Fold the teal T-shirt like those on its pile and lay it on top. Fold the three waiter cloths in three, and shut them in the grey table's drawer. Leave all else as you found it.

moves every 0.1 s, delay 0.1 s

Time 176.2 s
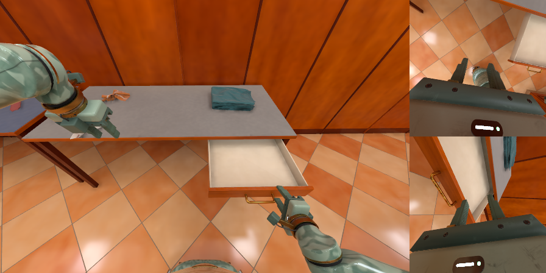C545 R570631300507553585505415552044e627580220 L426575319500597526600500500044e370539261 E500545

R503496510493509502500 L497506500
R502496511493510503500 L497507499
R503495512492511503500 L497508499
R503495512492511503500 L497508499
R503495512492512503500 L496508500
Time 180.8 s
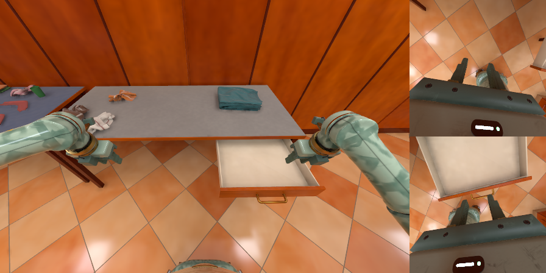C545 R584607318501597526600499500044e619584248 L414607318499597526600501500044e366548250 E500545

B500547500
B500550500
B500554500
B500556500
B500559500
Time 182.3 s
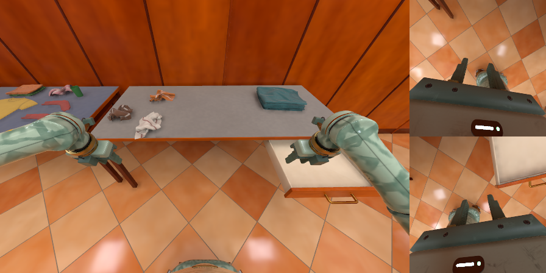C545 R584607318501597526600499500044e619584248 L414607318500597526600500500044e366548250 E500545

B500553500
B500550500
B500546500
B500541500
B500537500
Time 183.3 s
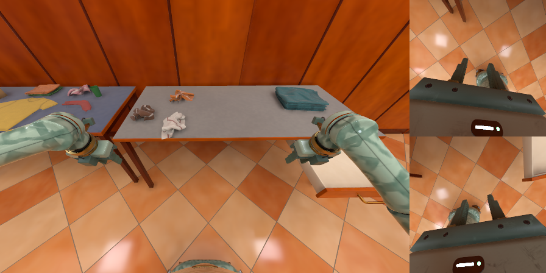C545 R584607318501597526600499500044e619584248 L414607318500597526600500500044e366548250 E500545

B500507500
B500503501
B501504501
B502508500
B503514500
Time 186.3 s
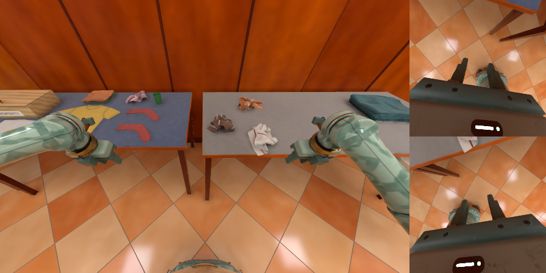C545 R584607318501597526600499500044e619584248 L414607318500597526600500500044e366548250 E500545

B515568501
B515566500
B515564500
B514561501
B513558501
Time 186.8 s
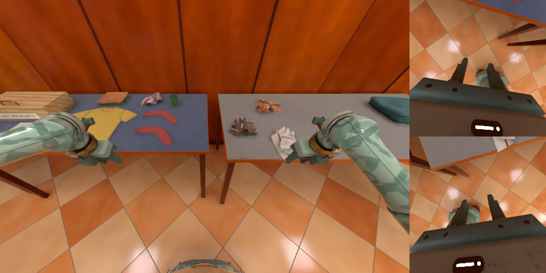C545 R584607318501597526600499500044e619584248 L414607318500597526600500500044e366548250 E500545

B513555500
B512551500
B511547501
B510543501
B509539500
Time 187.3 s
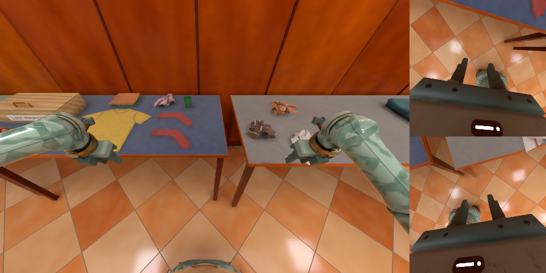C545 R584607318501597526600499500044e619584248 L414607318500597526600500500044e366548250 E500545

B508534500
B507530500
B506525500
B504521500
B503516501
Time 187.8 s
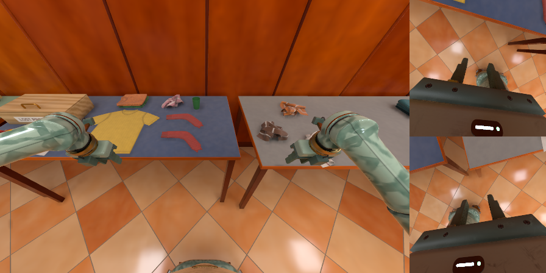C545 R584607318501597526600499500044e619584248 L414607318500597526600500500044e366548250 E500545

B502511500
hold
B501502500
B500504500
B500508500
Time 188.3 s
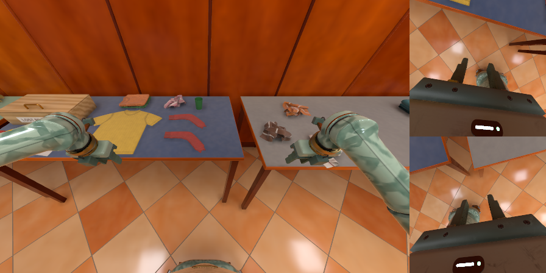C545 R584607318500597526600499500044e619584248 L414607318499597526600501500044e366548250 E500545

B500512500
B500516501
B500520500
B500524500
B500527500
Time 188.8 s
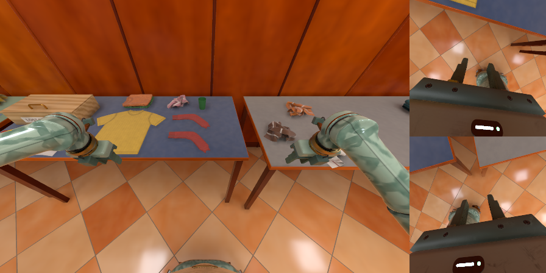C545 R584607318501597526600499500044e619584248 L414607318499597526600501500044e366548250 E500545

B500531500
B500535500
B500539500
B500541500
B500544500
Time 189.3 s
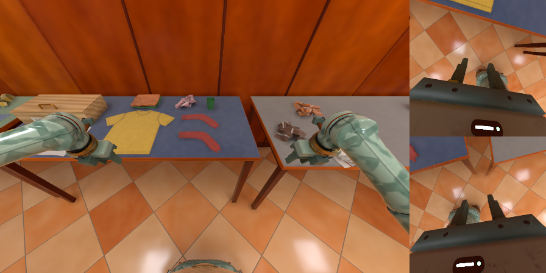C545 R584607318501597526600499500044e619584248 L414607318500597526600500500044e366548250 E500545

B500547500
B500550500
B500553500
B500555500
B500557500
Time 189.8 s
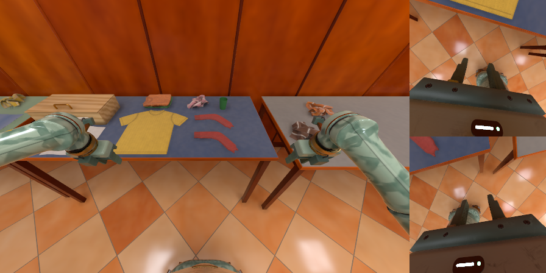C545 R584607318501597526600499500044e619584248 L414607318499597526600500500044e366548250 E500545

B500559500
B500560500
B500562500
B500563500
B500564500
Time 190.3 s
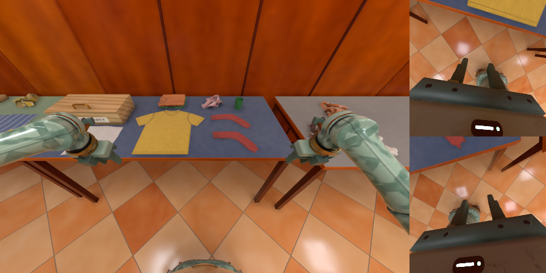C545 R584607318501597526600499500044e622584248 L414607318500597526600500500044e369548250 E500545

B500564500
B500565500
B500565500
B500564500
B500564500
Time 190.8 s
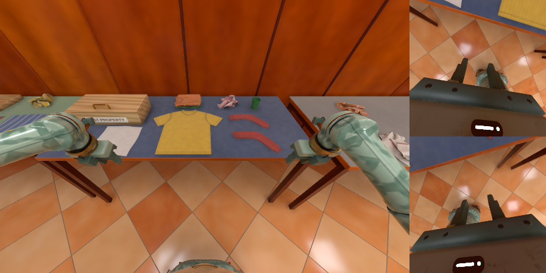C545 R584607318501597526600499500044e619584248 L414607318500597526600500500044e366548250 E500545

B500563500
B500562500
B500561500
B500560500
B500558500
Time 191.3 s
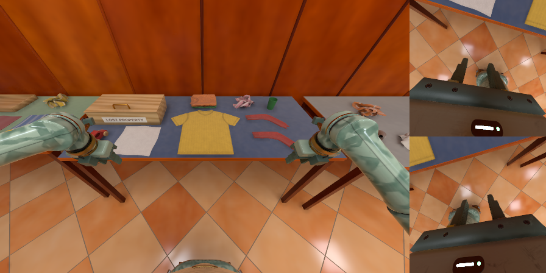C545 R584607318501597526600499500044e619584248 L414607318500597526600500500044e366548250 E500545

B500556500
B500554500
B500552500
B500549500
B500547500
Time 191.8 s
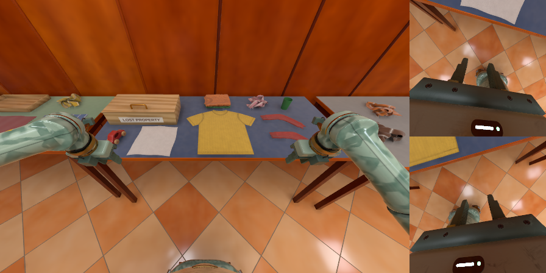C545 R584607318501597526600499500044e619584248 L414607318500597526600500500044e366548250 E500545

B500544500
B500540500
B500536500
B500533500
B500530500
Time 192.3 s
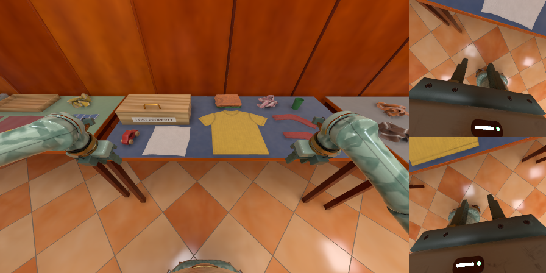C545 R584607318501597526600499500044e619584248 L414607318500597526600500500044e366548250 E500545

B500527501
B500523501
B500518500
B500514499
B500510500
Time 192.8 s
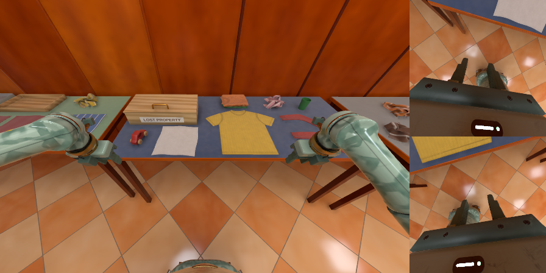C545 R584607318501597526600499500044e619584248 L414607318500597526600500500044e366548250 E500545

B500507500
hold
hold
hold
hold
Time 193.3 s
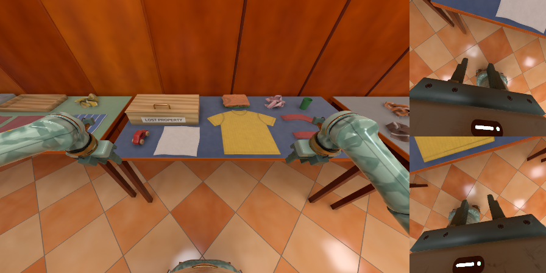C545 R584607318501597526600499500044e619584248 L414607318500597526600500500044e366548250 E500545

B500502500
B500504500
B501507500
B501510500
B501513500
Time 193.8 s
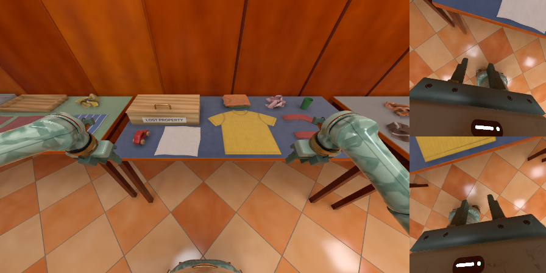C545 R584607318501597526600499500044e619584248 L414607318499597526600501500044e366548250 E500545

B501515500
B501518500
B501520499
B502523499
B502526500
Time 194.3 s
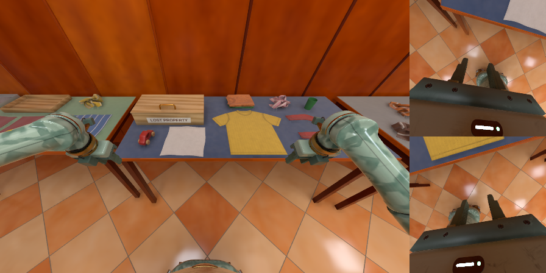C545 R584607318501597526600499500044e619584248 L414607318499597526600500500044e366548250 E500545

B502529500
B502531500
B502533499
B503536499
B503538499
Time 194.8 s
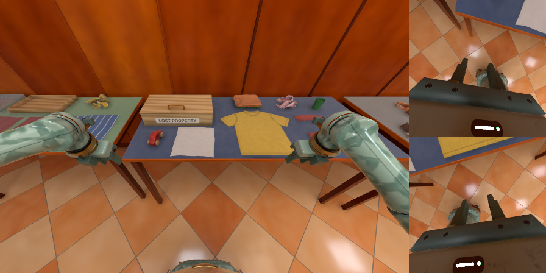C545 R584607318501597526600499500044e619584248 L414607318499597526600501500044e366548250 E500545

B503541500
B503543500
B503545500
B503547499
B503549499
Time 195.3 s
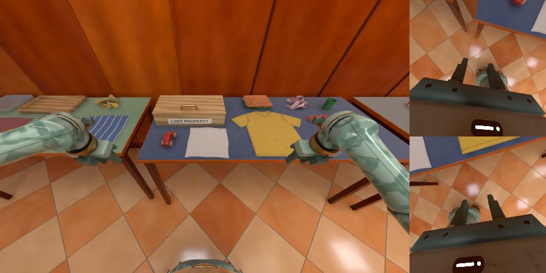C545 R584607318501597526600499500044e619584248 L414607318499597526600500500044e366548250 E500545

B504551499
B504553500
B504555500
B504556500
B504558499
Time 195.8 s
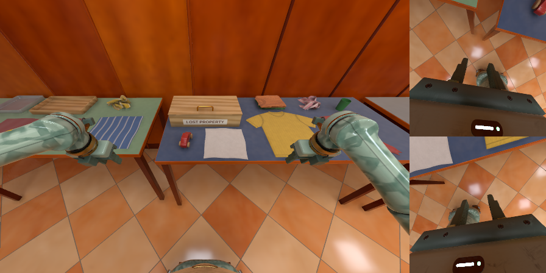C545 R584607318501597526600499500044e619584248 L414607318500597526600500500044e366548250 E500545

B504559499
B504561499
B505562499
B505563499
B505564499
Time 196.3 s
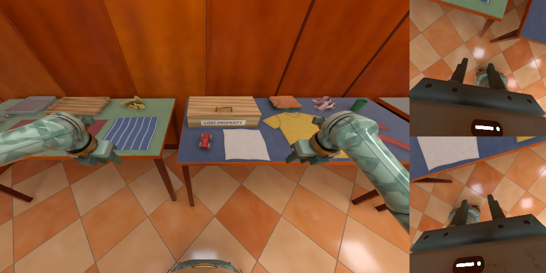C545 R584607318501597526600499500044e619584248 L414607318500597526600500500044e366548250 E500545

B504565499
B504566499
B505567500
B505568500
B505568499
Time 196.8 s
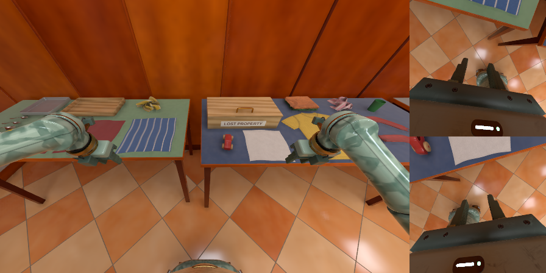C545 R584607318501597526600499500044e623584248 L414607318500597526600500500044e370548249 E500545

B505568499
B505568499
B505569499
B505569499
B505569499
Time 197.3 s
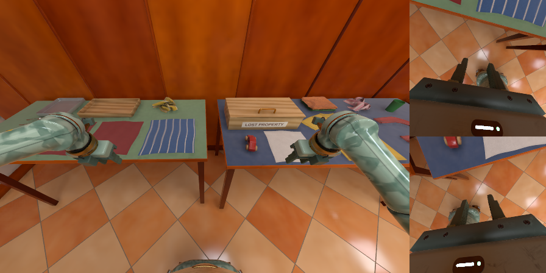C545 R584607318501597526600499500044e623584248 L414607318500597526600500500044e370548250 E500545

B505569499
B505569499
B505568500
B505567500
B505567499
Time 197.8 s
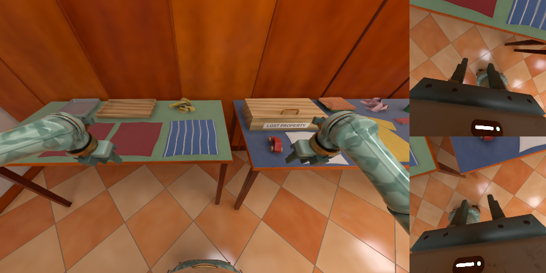C545 R584607318501597526600499500044e623584248 L414607318500597526600500500044e370548250 E500545

B504566499
B504566499
B505565499
B505563499
B504562500
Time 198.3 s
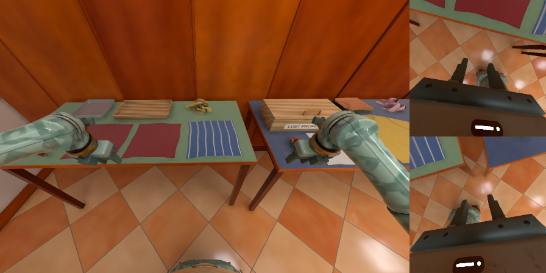C545 R584607318501597526600499500044e619584248 L414607318500597526600500500044e366548250 E500545

B504561500
B504560499
B504558499
B504556499
B504555499
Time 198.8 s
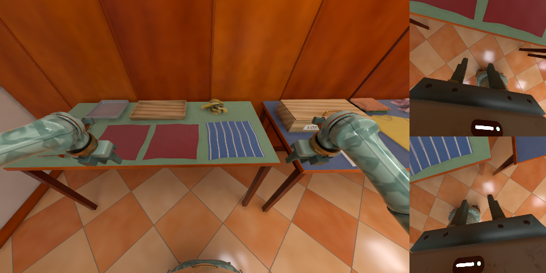C545 R584607318501597526600499500044e619584248 L414607318500597526600500500044e366548250 E500545

B504553499
B504552500
B504550500
B504548499
B503545499
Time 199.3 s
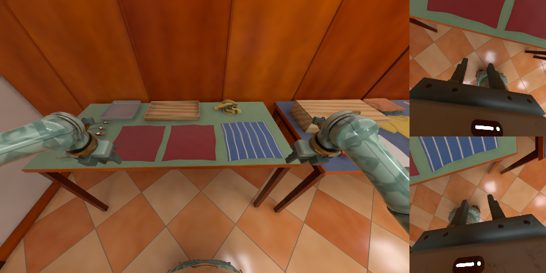C545 R584607318501597526600499500044e619584248 L414607318500597526600500500044e366548250 E500545

B503543500
B503541500
B503539499
B502536499
B502534500
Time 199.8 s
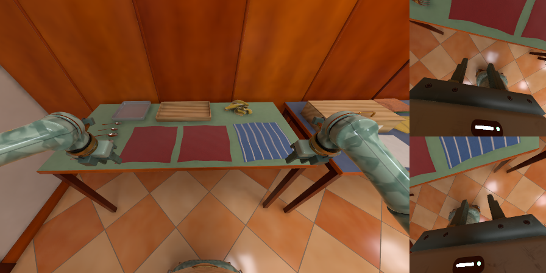C545 R584607318501597526600499500044e619584248 L414607318500597526600500500044e366548250 E500545

B502531500
B502529500
B502527500
B502524500
B502521499
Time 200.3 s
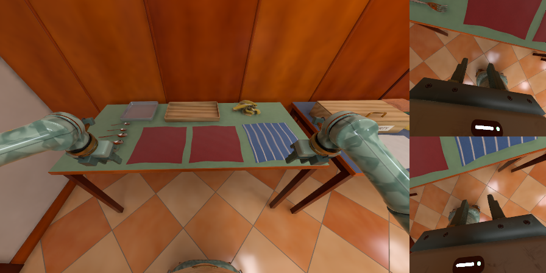C545 R584607318501597526600499500044e619584248 L414607318500597526600500500044e366548250 E500545

B501518499
B501516500
B501513500
B501510500
B500507500
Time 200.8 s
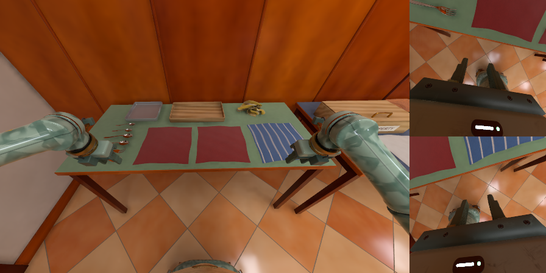C545 R584607318501597526600499500044e619584248 L414607318500597526600500500044e366548250 E500545

B500505500
hold
hold
hold
hold
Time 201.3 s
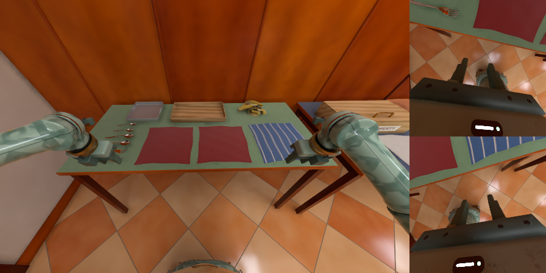C545 R584607318501597526600499500044e619584248 L414607318500597526600500500044e366548250 E500545

hold
hold
B500499498
B502497494
B504494488
B507491480
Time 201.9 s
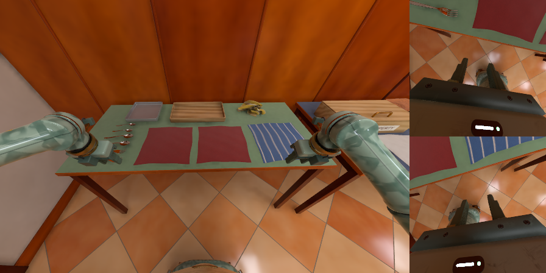C545 R584607318501597526600499500044e620584248 L414607318500596526600500500044e367548251 E500545

B509487473
B511483466
B512480460
B514477454
B516475448
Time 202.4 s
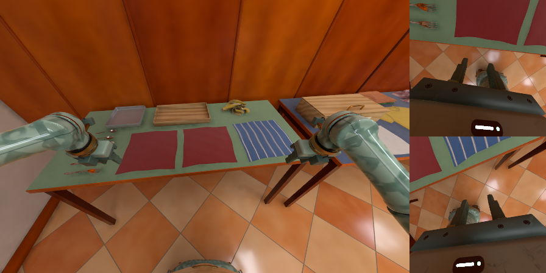C545 R584607318501597526600499500044e621584247 L414607318500597526600500500044e368548253 E500545

B518472442
B519469437
B520466432
B522464428
B523462424
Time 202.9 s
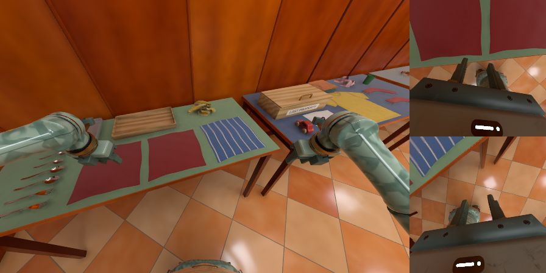C545 R584607318501597526600499500044e622584246 L414607318500597526600500500044e369548255 E500545

B523460421
B524459417
B525457415
B525456413
B526456412
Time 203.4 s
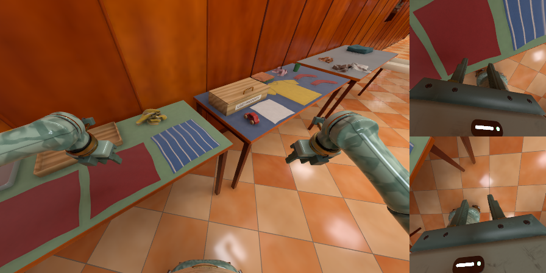C545 R584607318501597526600499500044e623584246 L414607318500597526600500500044e370548256 E500545

B526456411
B526456411
B525455412
B525456413
B525457414
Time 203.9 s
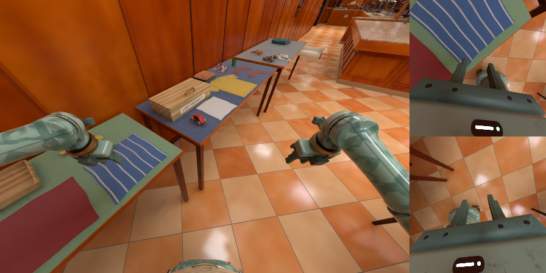C545 R584607318501597526600499500044e623584246 L414607318500597526600500500044e370548255 E500545

B525458416
B524459419
B523461422
B522463426
B521465430
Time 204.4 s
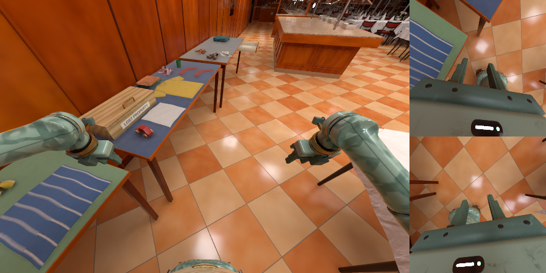C545 R584607318501597526600499500044e622584246 L414607318499597526600501500044e369548254 E500545

B520468434
B518470439
B517473445
B515476451
B514479457
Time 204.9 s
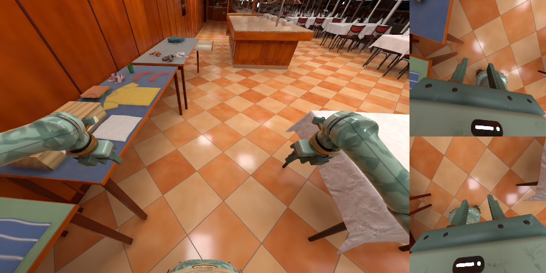C545 R584607318500597526600500500044e620584247 L414607318499597526600501500044e368548253 E500545

B512482463
B510485469
B507488476
B505492483
B503495491
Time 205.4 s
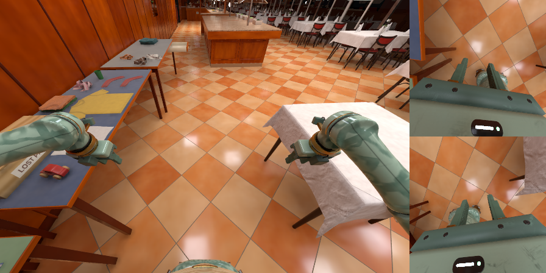C545 R584607318500597526600499500044e619584248 L414607318499597526600501500044e366548251 E500545

hold
hold
hold
hold
hold
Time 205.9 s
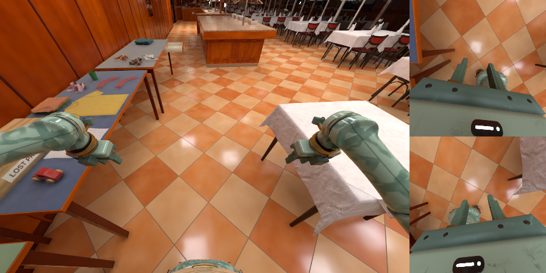C545 R584607318501597526600499500044e619584248 L414607318500597526600500500044e366548250 E500545

E494494
E473473
E443443
E417417
E409410
E425426
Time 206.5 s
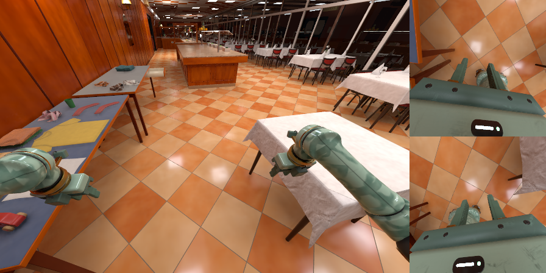C532 R560613333495597525597499523044e610591273 L395614294494597525597500523044e364555217 E487532

hold
hold
hold
hold
hold
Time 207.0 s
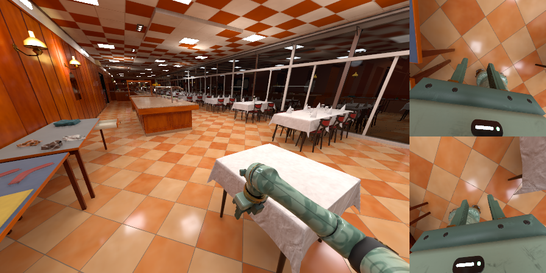C520 R536619342489597524590499543044e597596294 L382619269488597523590500543044e368560188 E475520

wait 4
B502500500
B503500500
B504500500
B504500500
B505500500
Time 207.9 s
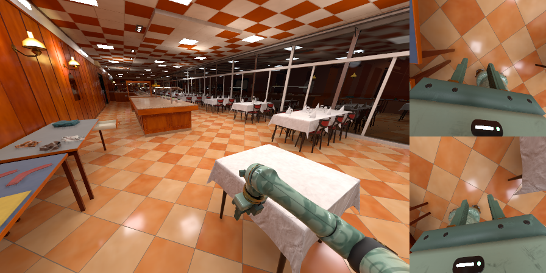C520 R536619342489597524590499543044e597596294 L382619269488597523590500543044e368560187 E475520

B506500500
B508500500
B509500500
B509500500
B510500500
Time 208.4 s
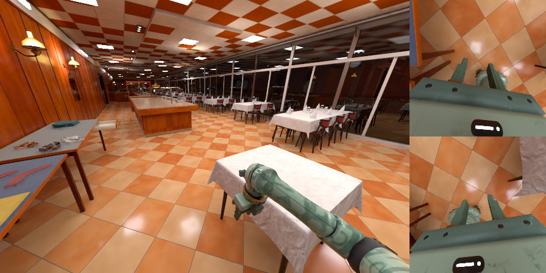C520 R536619342489597524590499543044e597596294 L382619269488597523590500543044e368561187 E475520

B511500500
B512500500
B512500500
B513500500
B515500500
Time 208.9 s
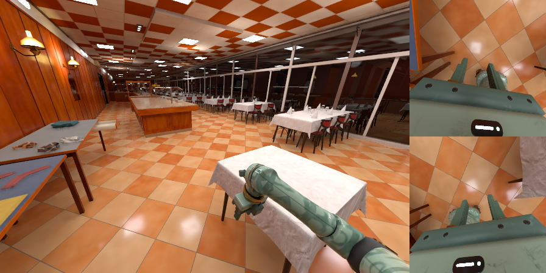C520 R536619342489597524590499543044e597596295 L382619269488597523590500543044e368560188 E475520

B516500500
B516500500
B517500500
B518500500
B519500500
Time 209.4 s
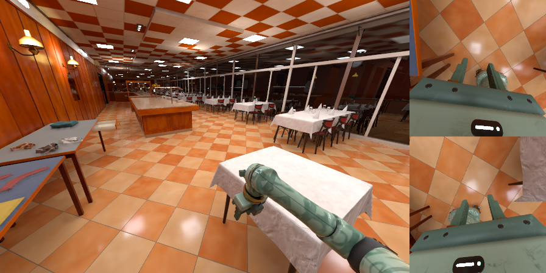C520 R536619342489597524590499543044e597596295 L382619269488597523590500543044e367561189 E475520

B519500500
B520500500
B521500500
B522500500
B522500500
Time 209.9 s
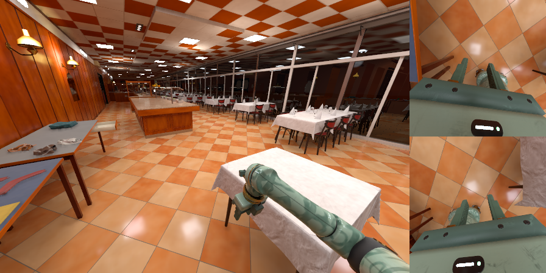C520 R536619342489597524590499543044e597596296 L382619269488597523590500543044e367561189 E475520

B523500500
B524500500
B525500500
B525500500
B526500500
